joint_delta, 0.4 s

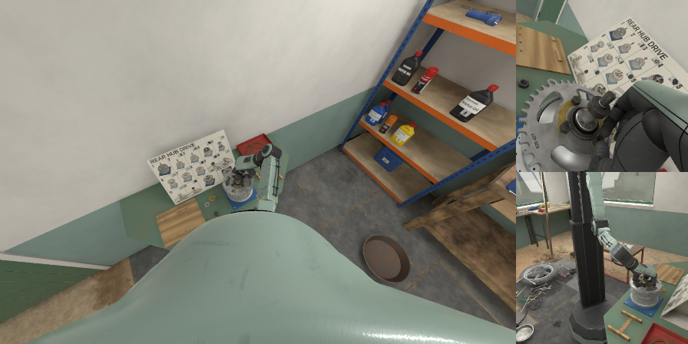R joints 10 20 75 41 -89 -83, 608 49 140, 2 8 -100, 27 96 8, 0, tips 23 42 128, 24 70 131, 8 53 88, -13 48 79. Torso joints 827. Base. Head -3 58. Camera 100 -3 992, 53 -3 -85, -5 -100 0

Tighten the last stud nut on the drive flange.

R482394648420662780500t500505498i501494498m500500493r500501494 B500500500
